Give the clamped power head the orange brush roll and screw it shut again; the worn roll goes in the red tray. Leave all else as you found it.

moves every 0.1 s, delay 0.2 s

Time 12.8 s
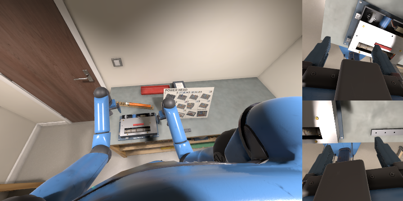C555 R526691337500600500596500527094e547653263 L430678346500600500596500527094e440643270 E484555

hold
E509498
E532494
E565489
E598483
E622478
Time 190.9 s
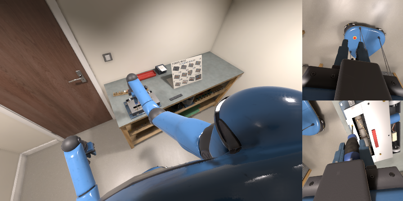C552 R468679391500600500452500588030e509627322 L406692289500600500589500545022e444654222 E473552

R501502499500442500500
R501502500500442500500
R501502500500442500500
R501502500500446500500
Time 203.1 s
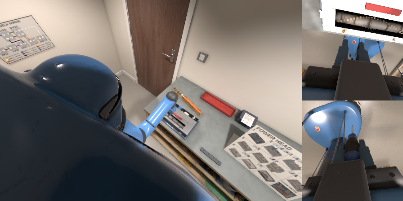C556 R558735214500600500566500425030e507635168 L533698350500600500572500431022e481652291 E544556

B521451500
B520456500
B518460500
B515465500
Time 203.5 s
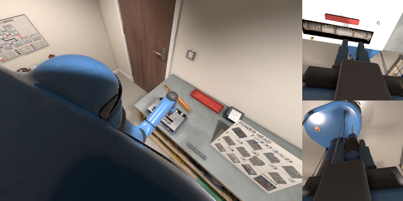C556 R558735214500600500566500425030e507635168 L533698351500600500572500431022e480652291 E544556

B513471500
B510477499
B508482499
B505488500
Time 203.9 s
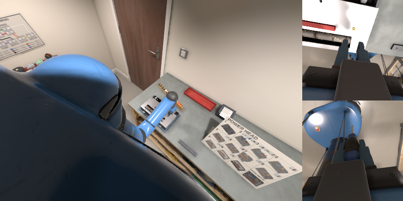C556 R558735214500600500566500425030e506635168 L533698350500600500572500431022e480652291 E544556

hold
hold
hold
hold
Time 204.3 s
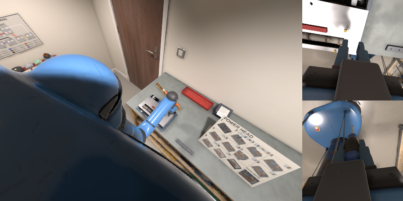C556 R558735214500600500566500425030e507635168 L533698350500600500572500431022e480652291 E544556

hold
hold
hold
R500503500e500503500 L500503500e500503500
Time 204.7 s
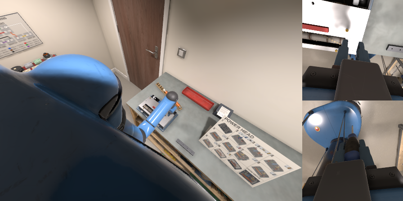C556 R559735214500600500566500425030e508635168 L533698350500600500572500431022e481652291 E544556

R499510500e500510500 L499510500e500510500
R499515500e500517500 L499516500e500517500
R500516500e499518500 L500517500e500518500
R500512500e500513500 L500512500e500513500
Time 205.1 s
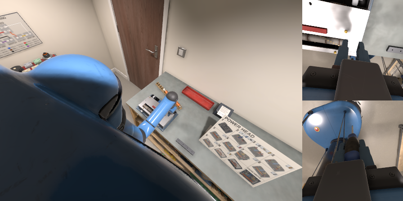C556 R559735214500600500566500425030e508635168 L533698350500600500572500431022e481652291 E544556

hold
hold
hold
L500500500
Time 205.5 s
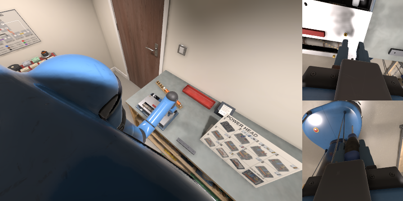C556 R558735214500600500566500425030e507635168 L533698350500600500572500431022e481652291 E544556

hold
L498500502
L493500508500499500500
L489500512
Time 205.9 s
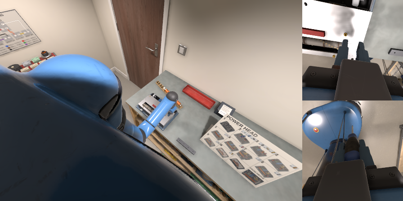C556 R559735214500600500566500425030e508635168 L533698351500600500572500431022e481652291 E544556

L493500508
hold
hold
L501512501
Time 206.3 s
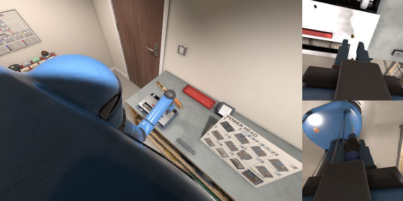C556 R559735214500600500566500425030e508635167 L530698354500600500573500431022e481651292 E544556

L502523503
L502523502
L501517501
L500509500
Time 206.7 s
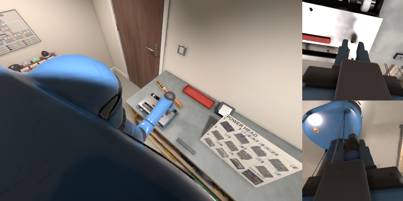C556 R559735214500600500566500425030e508635168 L531706355500600500573500431022e481651292 E544556

hold
hold
L499499500500500500478
hold
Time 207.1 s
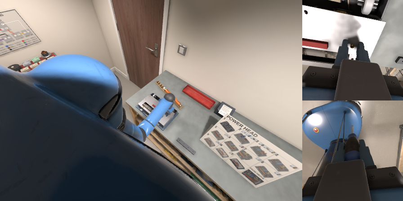C556 R559735214500600500566500425030e508635168 L531708355500600500573500431022e481651292 E544556

L500500500
hold
hold
hold
hold
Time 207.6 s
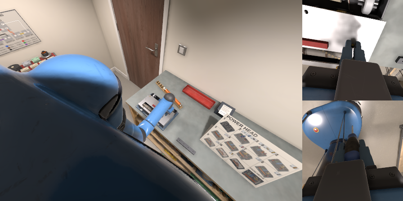C556 R559735214500600500566500425030e508635167 L531708355500600500573500431008e481651292 E544556

L500499500
L500498500
hold
hold
hold
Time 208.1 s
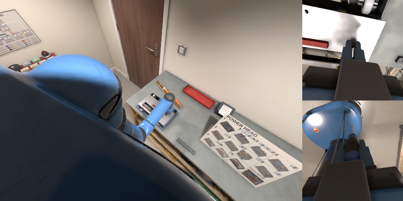C556 R559735214500600500566500425030e508635168 L531707355500600500573500431008e481651292 E544556

L500499500
L500493500
L500486500
L500480500
L500478499
L500485500
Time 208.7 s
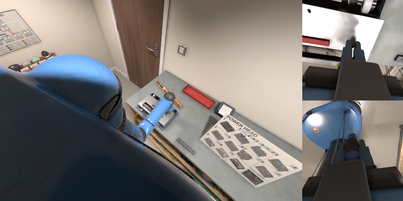C556 R559735214500600500566500425030e508635168 L531703355500600500573500431008e481651292 E544556

L500495500
hold
hold
L518504489
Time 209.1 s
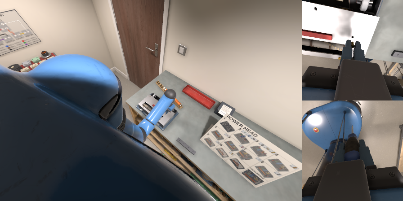C556 R559735214500600500566500425030e508635168 L531698355500600500573500431008e481651293 E544556

L536508478
L541510472
L540509469
L538509467
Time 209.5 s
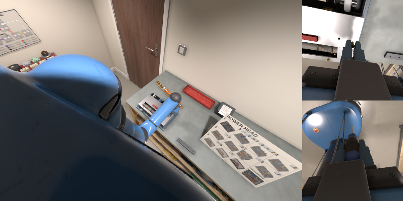C556 R559735214500600500566500425030e508635167 L543701347499600500573500431008e485651292 E544556

L535510466
L532509464
L531509461
L529509459
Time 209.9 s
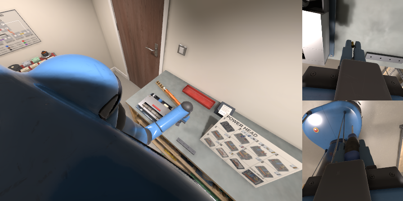C556 R559735214500600500566500425030e508635167 L558705332499600500573501431008e490650290 E544556

L527509458
L524509457
L521508456
L519508455
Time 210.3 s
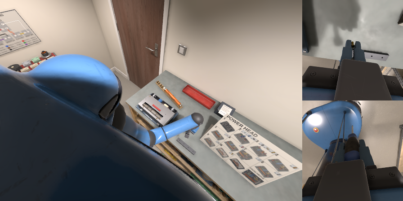C556 R559735214500600500566500425030e508635168 L570710313500600500573501431008e495649287 E544556

L517508454
L514508453
L511508455
L506505472
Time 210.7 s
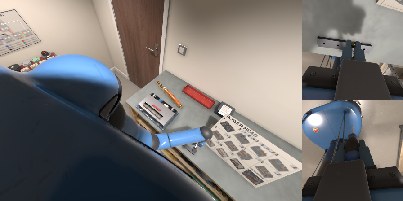C556 R559735214500600500566500425030e508635167 L578713293500600501573501431008e499648282 E544556

L502501491
hold
hold
hold
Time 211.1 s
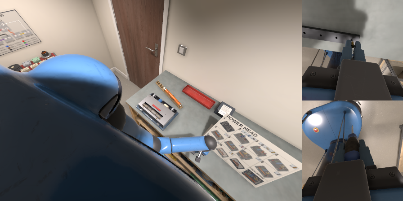C556 R559735214500600500566500425030e508635168 L580715286500600500573500431008e500648281 E544556

L497507498
L495514496
L496513497
L499509499
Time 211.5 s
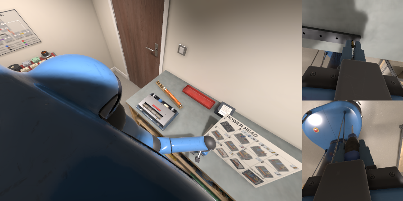C556 R559735214500600500566500425030e508635168 L579718285500600500573500431008e500648280 E544556

hold
L500501501
hold
hold
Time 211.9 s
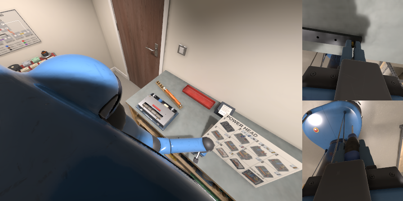C556 R559735214500600500566500425030e508635167 L578720285500600500573500431008e500648280 E544556

L500501500
L500503500500500500514
hold
hold
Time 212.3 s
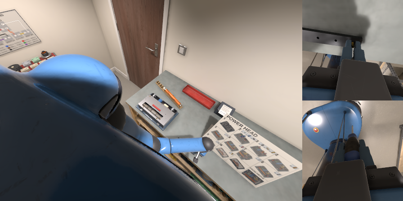C556 R559735214500600500566500425030e508635168 L578721285500600500573500431008e500648280 E544556

hold
hold
hold
L499498500
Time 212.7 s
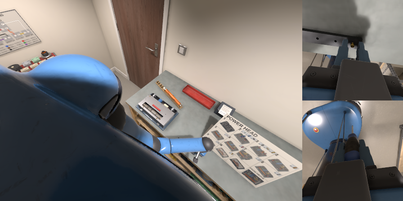C556 R559735214500600500566500425030e508635168 L578721285500600500573500431022e500648280 E544556

L497490505
L493482513500499499500
L483485527500497498500
L473491539501496497500
L467493543501495497500
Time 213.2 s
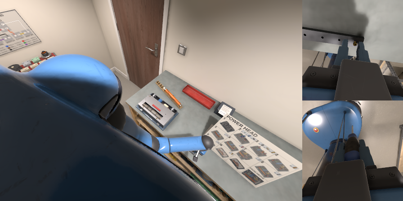C556 R558735214500600500566500425030e507635168 L576716289501600500573499432022e494650282 E544556

L464492541501495497500
L461490537502495497500
L459488534503495497500
L457487531503494497500
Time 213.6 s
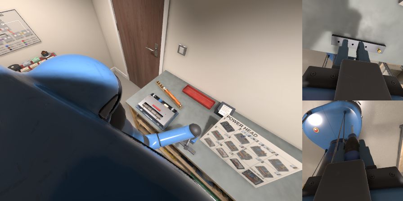C556 R559735213500600500566500425030e508635167 L562713307506600501578496437022e480653281 E544556

L455485528503494497500
L453483524504495497500
L453481520504495498500
L453480516504495499500
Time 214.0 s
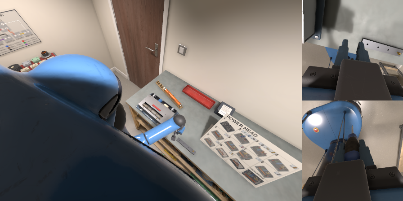C556 R559735214500600500566500425030e508635168 L542706320512599506583494444022e465653275 E544556

L455480514504496499500
L461485514502499501500
L469491517500502504500
L478499523498507507500
